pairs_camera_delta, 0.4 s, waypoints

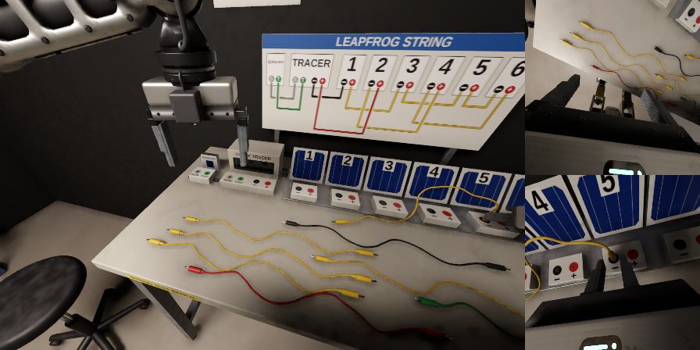R 619 113 474, 18 15 97, 97 16 -21, 27. L -93 -29 311, 0 80 60, 100 0 0, 110. Base. Head 0 37. Camera 439, 0 -80 -60

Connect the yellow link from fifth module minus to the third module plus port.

R: position x=-49 y=-4 z=-56 rotation rx=-7.9 ry=+0.1 rz=+13.2 | L: position x=+0 y=+0 z=+0 | base forward=+0 left=+0 turn_left=+0.0
